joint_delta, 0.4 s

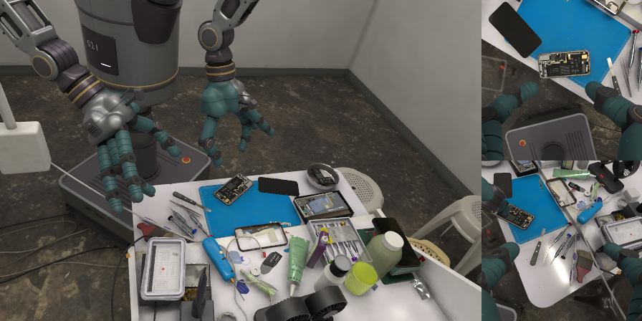R joints -15 78 22 101 97 9 -96, 434 483 160, -14 75 -64, 95 28 13, 149, tips 0 -90 232, 37 164 206, 0 87 234, -37 164 207. L joints 79 34 16 147 25 -43 71, 211 577 114, 9 33 -94, 97 -25 0, 82, tips 0 57 232, 37 -160 211, 0 -54 235, -37 -164 206. Torso joints 235. Camera 922 880 789, -69 -25 -67, -47 87 16

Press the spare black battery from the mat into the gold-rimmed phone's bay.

R500500500500502500499501t500499500i500501500m500500500r500500501 L459480494419655612505468t500482497i500500499m500526495r500507506
